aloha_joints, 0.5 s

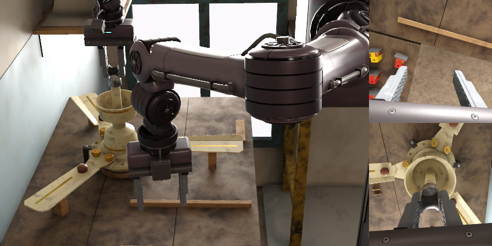R joints 123 15 -124 84 -69 34 -114, 543 -94 259, 0 0 -100, 100 0 0, 27. L joints 119 62 -124 121 -76 7 -114, 404 275 172, 0 0 -100, -98 -18 0, 67. Torso joints 754. Base. Camera 290 1168 861, 6 -86 -50, -100 -6 -3
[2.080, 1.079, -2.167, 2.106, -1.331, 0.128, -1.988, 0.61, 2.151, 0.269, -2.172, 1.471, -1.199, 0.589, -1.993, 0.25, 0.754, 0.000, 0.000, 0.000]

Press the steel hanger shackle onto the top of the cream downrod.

[2.078, 1.072, -2.166, 2.097, -1.330, 0.132, -1.991, 0.61, 2.120, 0.259, -2.185, 1.450, -1.183, 0.587, -2.008, 0.15, 0.753, 0.000, 0.000, 0.000]
